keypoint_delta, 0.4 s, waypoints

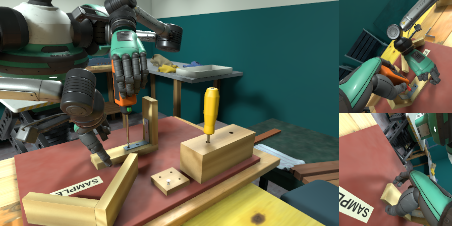R -166 278 480, 30 93 22, -59 0 81, 62, tips 15 8 125, 24 85 126, 6 85 125, -10 40 66, -21 39 59. L -109 122 520, 2 100 3, -24 -3 97, 32, tips 29 -27 123, 18 -77 125, 3 -71 125, -12 -68 122, -28 -71 109. Base. Camera 312, 0 33 94, 100 0 0

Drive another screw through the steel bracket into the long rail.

R500500500t500500500i500500500m500500500r500500500l500500500 L494500515508503473501498502t496461481i501524494m501516494l500500500 B500500500
